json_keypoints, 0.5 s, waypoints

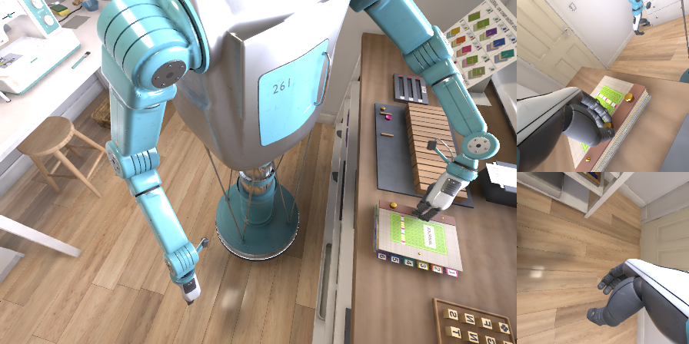R 144 -444 619, -51 -21 -84, 86 -24 -46, 40, tips 15 19 125, 21 74 125, 4 75 126. L 497 206 811, 0 1 -100, -27 96 1, 9, tips 16 -35 124, 24 -60 126, 6 -59 125. Base. Camera 396 -347 1464, -41 37 -84, 67 74 0
{"right": {"points": [205.1, -419.0, 719.8, 118.7, -436.6, 633.1, 170.0, -450.7, 605.5], "thumb": [14.9, 19.4, 124.6], "index": [21.1, 74.2, 125.3], "middle": [4.1, 74.5, 125.6]}, "left": {"points": [496.9, 205.3, 930.8, 493.4, 220.3, 810.9, 501.4, 192.1, 810.7], "thumb": [15.9, -35.1, 124.3], "index": [24.4, -59.6, 125.5], "middle": [5.7, -59.5, 125.5]}, "base": [0.0, 0.0, 0.000]}

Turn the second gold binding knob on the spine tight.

{"right": {"points": [205.1, -419.3, 719.6, 118.4, -436.8, 633.1, 170.2, -451.1, 605.2], "thumb": [14.9, 18.8, 124.9], "index": [21.1, 73.9, 126.0], "middle": [4.2, 74.7, 125.6]}, "left": {"points": [497.1, 203.8, 930.1, 496.0, 220.9, 810.3, 498.8, 188.7, 810.0], "thumb": [15.3, -33.2, 124.6], "index": [24.4, -60.8, 125.6], "middle": [5.7, -61.5, 125.6]}, "base": [0.0, -0.1, 0.000]}
